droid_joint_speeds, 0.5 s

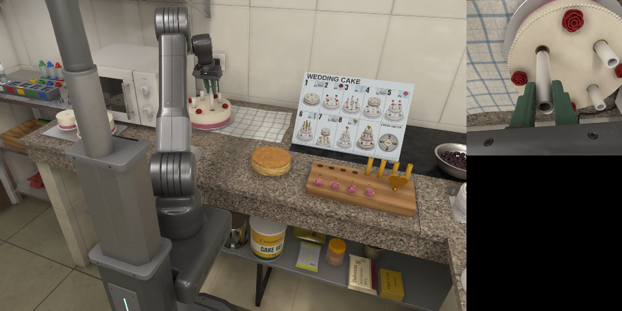R joints -23 48 58 -7 60 25, 718 181 169, 26 0 -97, 0 100 0, 18. Torso joints 484. Base. Camera -577 -417 743, 78 30 -54, 35 -94 -1

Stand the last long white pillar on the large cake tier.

[0.00, 0.12, 0.12, -0.02, -0.24, 0.04, 0.89, 0.000, 0.000, 0.000, 0.000]
